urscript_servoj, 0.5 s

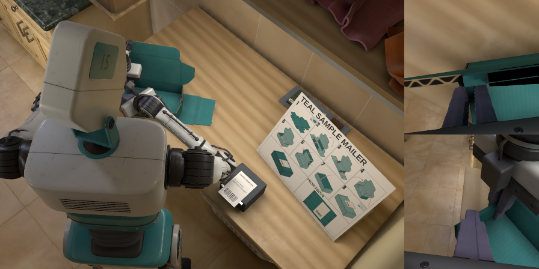R joints 25 17 -51 112 19 -64 16, 484 56 81, 55 52 -65, 69 -72 0, 0. L joints 55 6 -54 65 41 -94 37, 562 54 29, 11 -1 -99, -11 -99 0, 9. Torso joints 395. Base. Camera -417 -262 1430, 49 1 -87, 6 -100 2
servoj([0.4305, 0.2984, -0.8824, 1.9529, 0.3312, -1.1227, 0.2795]) # right
rq_move(255) # right
servoj([0.9594, 0.0981, -0.9373, 1.1421, 0.7127, -1.6461, 0.6517]) # left
rq_move(236) # left
set_torso([0.395])
set_base([0.000, 0.000, 0.0000])

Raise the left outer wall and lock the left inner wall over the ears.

servoj([0.4316, 0.2945, -0.8887, 1.9302, 0.3372, -1.1294, 0.2739]) # right
servoj([0.9624, 0.0966, -0.9359, 1.1409, 0.7145, -1.6511, 0.6527]) # left
rq_move(218) # left
set_base([0.000, 0.000, -0.0004])
